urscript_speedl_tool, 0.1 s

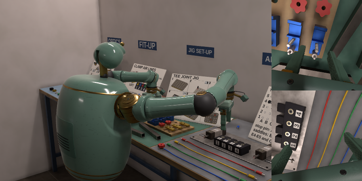R 398 535 1424, 0 100 -1, -44 0 -90, 110. L 76 612 1885, 0 100 0, -83 0 -56, 47. Base. Camera 707, -1 25 97, 100 4 0

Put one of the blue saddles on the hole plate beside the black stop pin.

speedl(in_tool([0.000, 0.000, 0.000, 0.00, 0.00, 0.00]), a=5) # right
rq_move(0) # right
speedl(in_tool([-0.003, -0.003, 0.038, 0.00, 0.00, 0.00]), a=5) # left
rq_move(146) # left
set_base([0.000, 0.000, 0.00])
